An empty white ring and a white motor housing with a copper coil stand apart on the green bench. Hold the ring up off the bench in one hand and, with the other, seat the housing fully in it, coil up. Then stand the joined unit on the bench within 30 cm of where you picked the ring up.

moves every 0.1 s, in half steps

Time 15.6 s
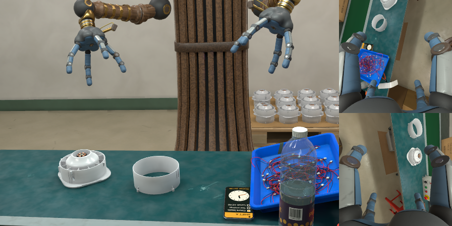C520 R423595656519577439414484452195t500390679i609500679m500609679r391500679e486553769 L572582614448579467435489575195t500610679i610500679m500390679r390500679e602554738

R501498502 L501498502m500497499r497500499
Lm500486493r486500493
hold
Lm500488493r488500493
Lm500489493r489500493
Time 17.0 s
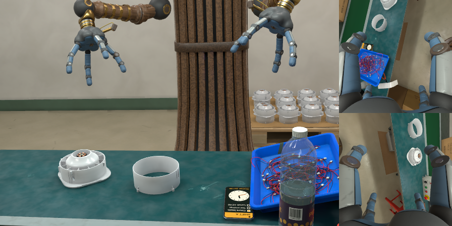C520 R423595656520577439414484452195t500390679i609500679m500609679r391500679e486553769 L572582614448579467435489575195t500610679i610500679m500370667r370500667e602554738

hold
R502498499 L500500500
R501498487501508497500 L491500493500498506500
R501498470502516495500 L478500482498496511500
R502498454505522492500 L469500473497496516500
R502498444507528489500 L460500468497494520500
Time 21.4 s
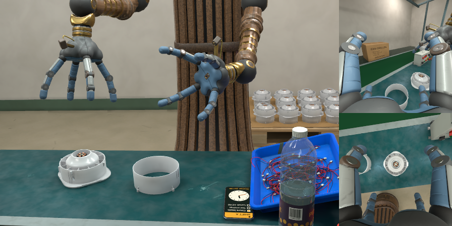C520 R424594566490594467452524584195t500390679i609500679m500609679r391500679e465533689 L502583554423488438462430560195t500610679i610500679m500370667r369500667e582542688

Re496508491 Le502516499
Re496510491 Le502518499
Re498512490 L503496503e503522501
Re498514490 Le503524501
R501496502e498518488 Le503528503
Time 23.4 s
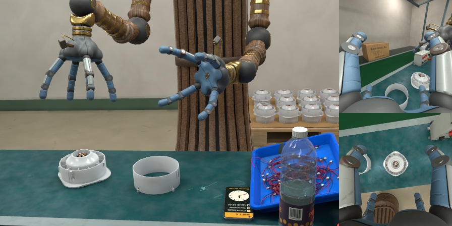C520 R424593566490594467452524584195t500390679i609500679m500609679r391500679e463564682 L502583554423488438462430560195t500610679i610500679m500370667r369500667e588584698

Re496524482 Le502540493
Re496524482 Le500538494
Re496524482 Le499538492
Re495524481 Le499538492
Re495522481 Le499538492
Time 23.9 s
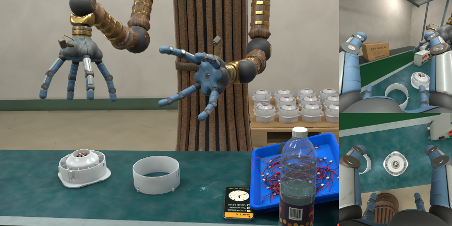C520 R424593566490594467452524584195t500390679i609500679m500609679r391500679e462572679 L502583554423488438462430560195t500610679i610500679m500370667r369500667e589595698

Re496522482 Le498538490
Re496522482 Le498538490
R503498501e495522481 Le498538490
Re496520482 Le498534490
Re496514484 Le498526490
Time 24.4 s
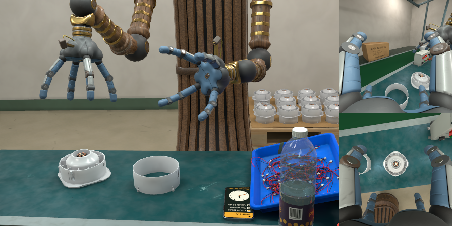C520 R424594566490594467452524584195t500390679i609500679m500609679r391500679e461579675 L502583554423488438462430560195t500610679i610500679m500370667r369500667e589606697

Re497510486 L501498502e498520490
Re498510488 Le498518490
R501500504e498508490 Le499516492
Re496506491 Le499512492
L503500503
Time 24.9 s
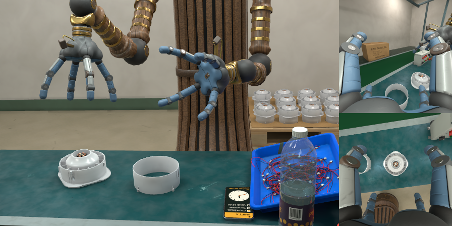C520 R424594566490594467452524584195t500390679i609500679m500609679r391500679e461583673 L502583554423488438462430560195t500610679i610500679m500370667r369500667e589611696

Re499502492 Le498508494
hold
L501498502
hold
hold
R503500501
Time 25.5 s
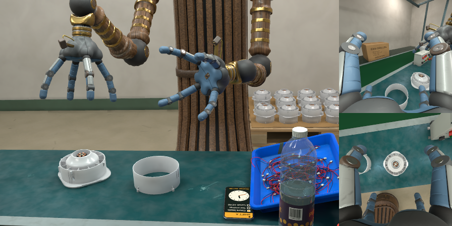C520 R424593566490594467452524584195t500390679i609500679m500609679r391500679e461584672 L502583554423488438462430560195t500610679i610500679m500370667r369500667e589613696

R503506501e499504496 L503506501e498506494
R501520502e499518496 L503520501e500520494
R501534502e499532496 L501534502e500534494
R503544501e499540498 L501544502e499540496
R501552502e501544502 L501552502e499542498
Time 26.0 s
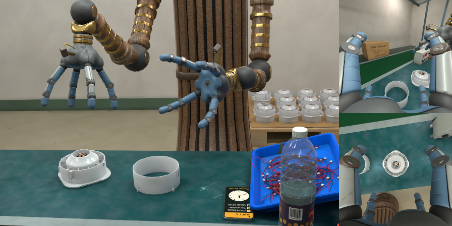C520 R424601566490594467452524584195t500390679i609500679m500609679r391500679e461590672 L502590554423488438462430560195t500610679i610500679m500370667r369500667e589619696

R501546502e500542500 L503548503e499540496
R503538503e499538498 L503540503e499540496
R503538503e499538498 L501538502e498538494
R501540502e499538496 L501538502e498538494
R501540502e499536496 L501538502e500540494
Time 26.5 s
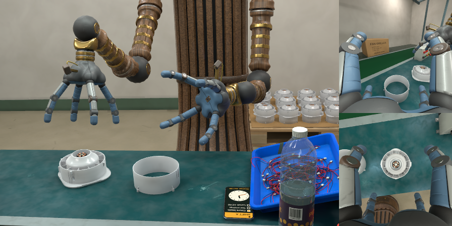C520 R424614566490594467452524584195t500390679i609500679m500609679r391500679e461602673 L502603554423488438462430560195t500610679i610500679m500370667r369500667e589631696

R501536502e500536496 L501538502e500540494
R501536502e500536496 L503538501e498540494
R503534501e499536496 L503536501e498540494
R503530501e498534494 L501530502e500538494
R501516502e497522493 L501516502e500528494
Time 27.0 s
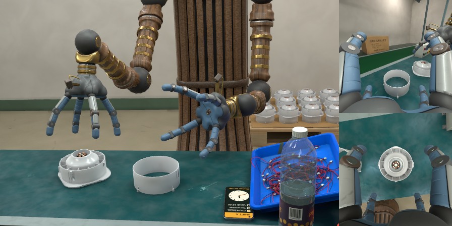C520 R424624566490594467452524584195t500390679i609500679m500609679r391500679e461613672 L502613554423488438462430560195t500610679i610500679m500370667r369500667e589642695

hold
hold
hold
hold
hold
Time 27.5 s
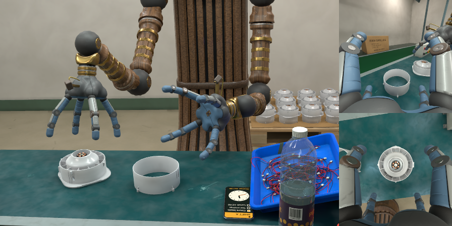C520 R424624566490594467452524584195t500390679i609500679m500609679r391500679e461614672 L502614554423488438462430560195t500610679i610500679m500370667r369500667e589644695

R498508494507500497500t500505500i495500500m500495500r505500500 L479502489
R495514487516500496500 L454506475
R492520479521500494500t500504500i496500500m500496500r504500500 L443510468
R491522476525500493500t500503500i496500500m500496500r504500500 L450508470
R491522476525500493500t500503500 L472502483
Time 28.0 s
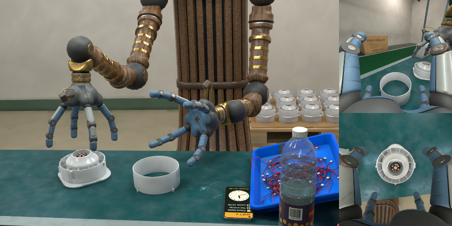C520 R422629562495598482453513587188t500396679i603500679m500603679r397500679e458604664 L491616547423488438462430560195t500610679i610500679m500370667r369500667e584640687

R492522478525500493500t500503500
R495518481521500492500t500501501i496500501m500496501r504500501 L501498504
R497512486515500494500t500509502i485500503m500485503r515500503
Rt500501500i498500500m500498500r502500500
R501500502t500507501i490500502m500490502r510500502
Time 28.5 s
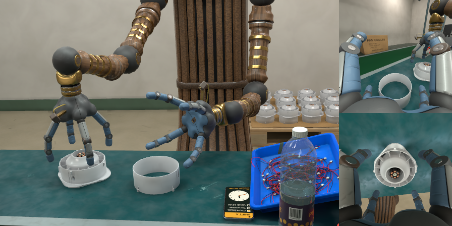C520 R421634558501600500453500588169t500404681i593500681m500593681r407500681e454586655 L490616547423488438462430560195t500610679i610500679m500370667r369500667e584639687

R501498504498500501500t500496499i508500498m500508498r492500498
Rt500496499i507500498m500507498r493500498
R503498501
hold
R503506501t500509499i496500499m500496499r504500499 L497508499
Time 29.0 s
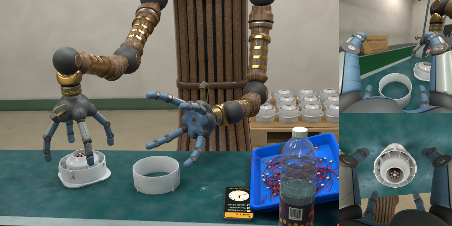C520 R421635558500600500453500588181t500399679i600500679m500600679r400500679e454587655 L490616547423488438462430560195t500610679i610500679m500370667r369500667e584639687

R501522502i489500500m500489500r511500500 L491526493
R501536502t500506500i489500500m500489500r511500500 L482542486498500501500
R501544504i495500500m500495500r505500500 L475552479
R501542504i497500500m500497500r503500500 L473548478
R501532504t500501500 L476534481
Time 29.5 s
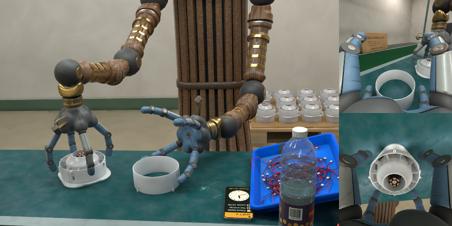C520 R421645558500600500453500588163t500407679i590500679m500589679r411500679e454589656 L484627542423487438463430561195t500610679i610500679m500370667r369500667e580637683

R503518501t500503500 L483520489
Rt500502500i497500500m500497500r503500500
Rt500508501i488500501m500488501r512500501
Rt500502500i498500500m500498500r502500500
Ri503500500m500503500r497500500 L503498501
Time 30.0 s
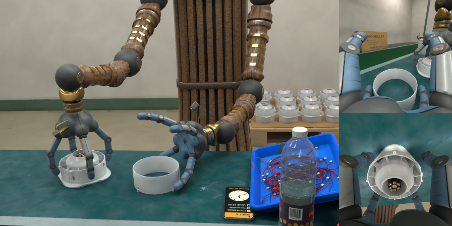C520 R421647558500600500453500588148t500414680i582500679m500582679r418500679e454590656 L482630540423487438463430561195t500610679i610500679m500370667r369500667e578635681

Rt500498499r493500499
R501498504r496500500
R502496506
hold
R503496503
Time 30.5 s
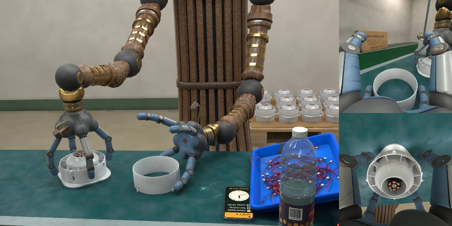C520 R421647558500600500453500588156t500412679i588500679m500588679r411500679e454591657 L482630540423487438462430561195t500610679i610500679m500370667r369500667e578635681

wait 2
R503498503t500505500i498500500m500498500r502500500
R503500503t500511500i492500500m500492500r508500500
R503500503t500513500i489500500m500489500r511500500
Rt500505500i488500500m500488500r512500500
Rt500496500i498500500m500498500r501500500
Rt500505500i487500500m500487500r512500500
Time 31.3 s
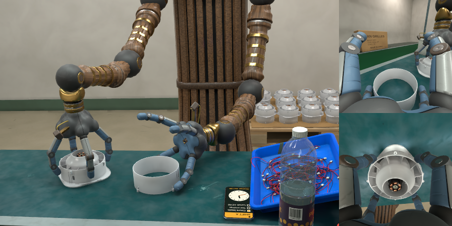C520 R421647558500600500453500588141t500419679i580500679m500580679r419500679e454591657 L482630540423487438462430561195t500610679i610500679m500370667r369500667e578635681

Rt500515500i475500499m500475499r524500499 Lt500511494i509500495m500508505r508500505
Rt500520499i469500497m500469497r531500497 Lt500514492i511500495m500512506r512500506
Ri469501497r531501497 Lt500515491i512500494m500512506r512500506
Lt500514491i512500494m500512506r512500506
Lt500514491i510500494m500512505r512500505
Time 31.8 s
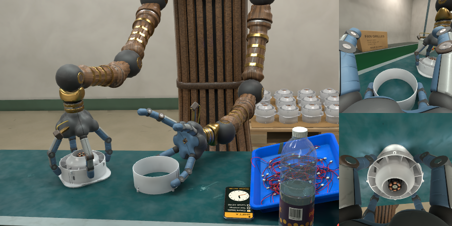C520 R421647558500600500453501588138t500421679i578499679m500578679r421499679e454591657 L482630540423487438462430561195t500627669i623500673m500382674r382500674e578635681

Lt500513491i509500494m500512505r512500505
Lt500510492i508500494m500512504r512500504
Lt500505495i509500494m499512504r512499504
Li509500494m498512504r512498504
Li507500495m496509503r509496503
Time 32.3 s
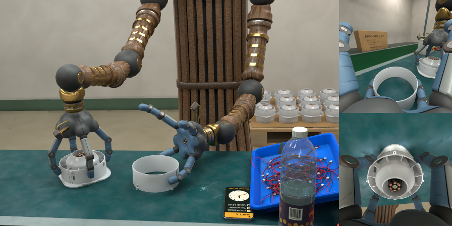C520 R421647558500600500453501588138t500421679i578499679m500578679r421499679e454591657 L482630540423487438462430561195t500641658i637500663m503393678r393503678e578635681

Lm495507502r507495502
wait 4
L501496504
hold
hold
hold
R503478503 L503488503
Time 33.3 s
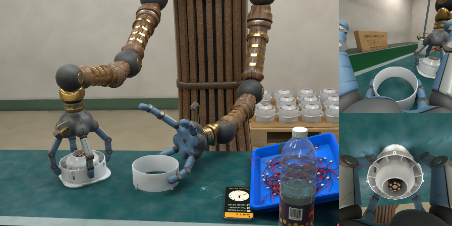C520 R421647558500600500453501588138t500421679i578499679m500578679r421499679e454591657 L482630541423487438462430561195t500641658i641500660m503393678r393503678e578635681

R503454503 L501478504
R508430499 L493468511504500499500
R515418494500498500500 L485462523505502496500
R522408490500496500500 L477458534504504494500
R527404486500496500500 L468458546504506494500
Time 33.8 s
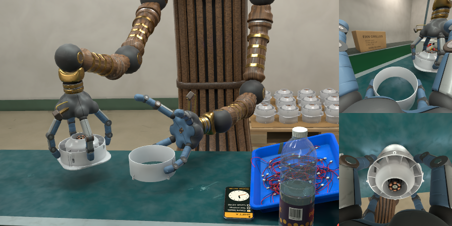C520 R423630557500600499452501588138t500421679i578499679m500578679r421499679e455585654 L478622545422492439461429559195t500641658i641500660m503393678r393503678e579636682

R530404482500494500500 L465456556503506497500
R534410483502494499500 L464454565500506500500
R538426481502494499500 L462458570500508500500
R537444480500494500500 L462464570500508500500
R532466484498494501500 L469476559498506501500
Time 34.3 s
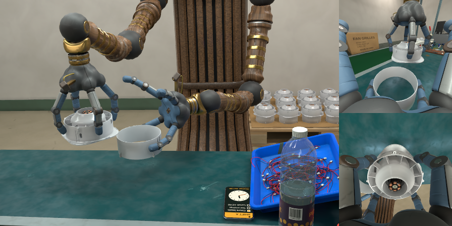C520 R432609551501600500447500585138t500421679i578499679m500578679r421499679e458569647 L468612562418494443463429560195t500641658i641500660m503393678r393503678e579640689

R526484488498494501500 L475490548
R515496494 L486494526
R506498500500500500500i470502497 L495496510501502502500
hold
hold
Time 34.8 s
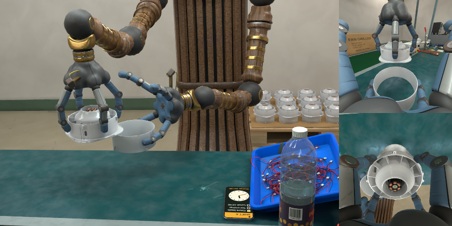C520 R435607548500600500445500583138t500421679i578499679m500578679r421499679e460567646 L464611568417494445465429561195t500641658i641500660m503393678r393503678e578641692

hold
hold
hold
R501498504 L486498490
L466498478
R501500504 L450496470499500498500
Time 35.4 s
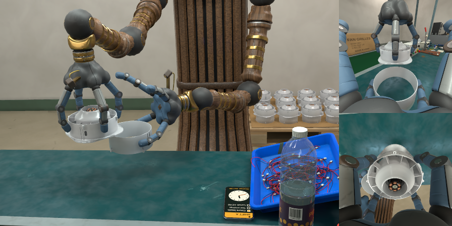C520 R435608549500600500445500584138t500421679i578499679m500578679r421499679e460567646 L462611566417493445465429561195t500641658i641500660m503393678r393503678e576639689

R502502506 L444496464
R502502506 L436496460
R502502506 L433496459
R502500506 L441496462
R502500506 L454496468
